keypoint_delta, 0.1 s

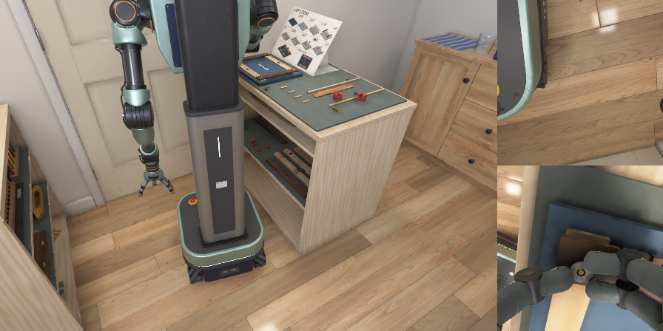R -76 632 1793, 0 100 0, 69 0 72, 7, tips 0 -13 130, 12 11 131, -12 11 131. L -451 1051 1104, -6 100 -2, -97 -6 -24, 126, tips 0 75 145, 12 -74 147, -12 -74 147. Base. Camera 1480, 0 62 78, 100 0 0

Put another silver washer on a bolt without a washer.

R500505501504501504494501494t500504498i500498499m500498498
